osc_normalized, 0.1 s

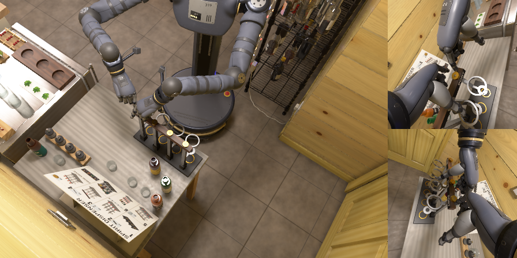R 567 -187 291, 2 1 -100, 72 70 2, 68, tips 15 -12 123, 11 99 125, 6 43 74, -10 40 66, -21 39 60. L 612 -100 286, 0 1 -100, -48 88 1, 75, tips 15 12 123, 14 -112 121, 6 -44 74, -10 -40 66, -21 -39 60. Base. Camera 1160 196 1463, -41 -7 -91, -27 96 4

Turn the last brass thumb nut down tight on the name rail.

[0.000, -0.073, 0.001, 0.000, 0.000, 0.000, -0.51, 0.000, 0.000, 0.000, 0.006, 0.009, -0.009, 0.000, 0.000, 0.000, 0.000, 0.000, 0.000, 0.000, 0.000, 0.000, 0.006, 0.080, -0.003, 0.000, 0.000, 0.000, -0.53, 0.000, 0.000, 0.000, -0.003, 0.013, 0.003, 0.000, 0.000, 0.000, 0.000, 0.000, 0.000, 0.000, 0.000, 0.000, -0.001, 0.000, 0.003]
